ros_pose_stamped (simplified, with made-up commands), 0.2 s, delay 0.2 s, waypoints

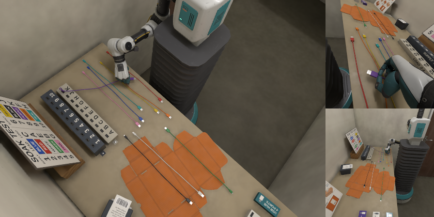R 295 -148 848, -17 16 -97, 68 73 0, 0, tips 17 36 106, 19 50 108, 7 44 66, -9 41 59, -21 40 54. Base. Camera 755 381 2041, -36 -20 -91, -68 73 11
pose: {position: {x: 0.2952, y: -0.1480, z: 0.8484}, orientation: {x: -0.362, y: -0.924, z: -0.045, w: 0.111}}
gripper: {position: 0.0000}
thumb: {thumb_x: 0.0174, thumb_y: 0.0358, thumb_z: 0.1061}
index: {index_x: 0.0193, index_y: 0.0501, index_z: 0.1077}
middle: {middle_x: 0.0068, middle_y: 0.0440, middle_z: 0.0664}
ring: {ring_x: -0.0095, ring_y: 0.0409, ring_z: 0.0595}
little: {little_x: -0.0212, little_y: 0.0402, little_z: 0.0541}
base: {forward: 0.0000, left: 0.0000, turn_left: 0.000}

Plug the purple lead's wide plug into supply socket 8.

pose: {position: {x: 0.2950, y: -0.1483, z: 0.8764}, orientation: {x: -0.362, y: -0.924, z: -0.045, w: 0.112}}
thumb: {thumb_x: 0.0175, thumb_y: 0.0389, thumb_z: 0.1047}
index: {index_x: 0.0194, index_y: 0.0472, index_z: 0.1061}
middle: {middle_x: 0.0067, middle_y: 0.0439, middle_z: 0.0667}
ring: {ring_x: -0.0096, ring_y: 0.0407, ring_z: 0.0593}
little: {little_x: -0.0209, little_y: 0.0402, little_z: 0.0540}
